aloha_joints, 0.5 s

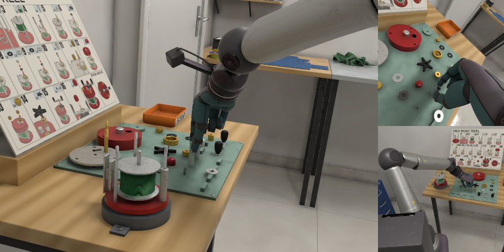R joints -28 37 -66 105 9 32 60, 489 -263 52, 15 0 -99, 2 -100 0, 5, tips 15 33 124, 15 62 126, 6 43 74, -10 41 66, -21 39 60. Torso joints 521. Base. Camera 588 554 339, -10 -95 -29, -99 8 8
[-0.481, 0.649, -1.157, 1.831, 0.158, 0.561, 1.046, 0.05, 0.015, 0.033, 0.124, 0.015, 0.062, 0.126, 0.006, 0.043, 0.074, -0.010, 0.041, 0.066, -0.021, 0.039, 0.060, 0.521, 0.000, 0.000, 0.000]

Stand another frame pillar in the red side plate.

[-0.482, 0.649, -1.157, 1.831, 0.158, 0.561, 1.046, 0.00, 0.016, 0.041, 0.123, 0.017, 0.051, 0.124, 0.006, 0.044, 0.073, -0.010, 0.041, 0.064, -0.021, 0.039, 0.059, 0.521, 0.000, 0.000, 0.000]
